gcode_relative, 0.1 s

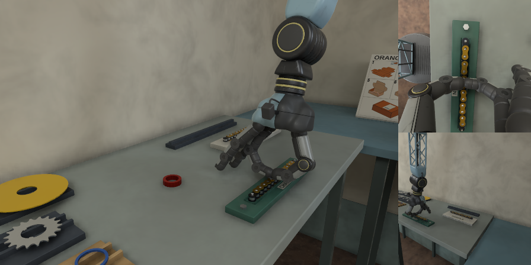R 480 21 889, 1 24 -97, 100 5 2, 0, tips 0 -12 154, 30 108 169, 0 7 157, -30 109 169. Camera 221 524 1159, 65 -70 -30, -74 -68 0

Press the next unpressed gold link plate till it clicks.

G91 G1 X-0.1 Y-0.8 Z8.0
M100 (index) 0.0 -3.2 2.0
M100 (middle) 0.0 -0.9 -0.4
M100 (ring) 0.0 -1.4 1.0
